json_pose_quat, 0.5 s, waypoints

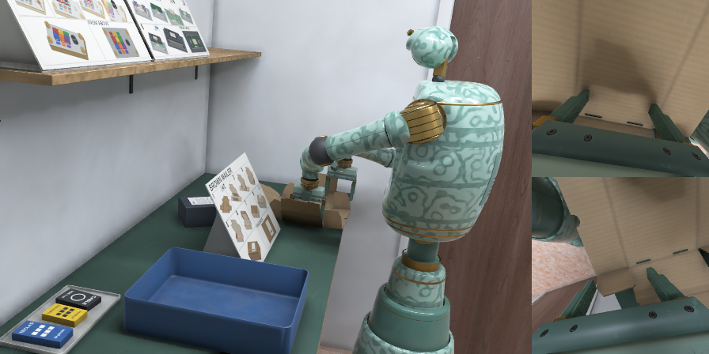R 368 -244 884, 1 1 -100, 100 9 1, 89. L 434 -50 835, 0 0 -100, -99 -13 0, 104. Base. Camera -123 1699 1499, 37 -89 -27, -91 -41 8
{"right": {"position": [0.368, -0.244, 0.884], "rotation": [0.000, 0.675, 0.738, 0.008], "gripper": 0.089}, "left": {"position": [0.434, -0.050, 0.835], "rotation": [0.000, -0.753, 0.658, 0.000], "gripper": 0.104}, "base": [0.000, 0.000, 0.000]}

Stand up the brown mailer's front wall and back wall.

{"right": {"position": [0.358, -0.246, 0.871], "rotation": [0.001, 0.672, 0.740, 0.010], "gripper": 0.088}, "left": {"position": [0.434, -0.051, 0.835], "rotation": [0.001, -0.756, 0.654, 0.002]}}
